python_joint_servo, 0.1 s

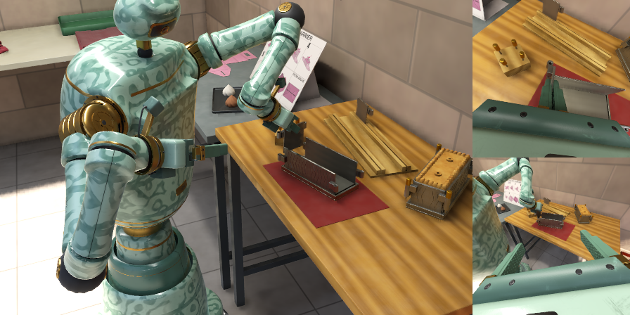R joints 41 46 26 121 -101 122 -73, 375 -279 333, 23 91 -35, 96 -16 22, 110. L joints 127 29 -125 136 -150 131 115, 406 256 127, 35 65 -68, 87 -49 -1, 2. Torso joints 276. Base. Camera 797 -1020 799, -36 79 -50, 92 40 -4
right.servo_j([0.711, 0.807, 0.460, 2.111, -1.755, 2.126, -1.279])
right.gripper.move(0.110)
left.servo_j([2.211, 0.498, -2.183, 2.376, -2.618, 2.290, 2.001])
left.gripper.move(0.002)
torso.move(0.276)
base.move(0.000, 0.000, 0.000)

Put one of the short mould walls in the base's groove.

right.servo_j([0.712, 0.807, 0.461, 2.112, -1.754, 2.126, -1.278])
left.servo_j([2.160, 0.474, -2.207, 2.349, -2.655, 2.282, 2.039])
left.gripper.move(0.000)
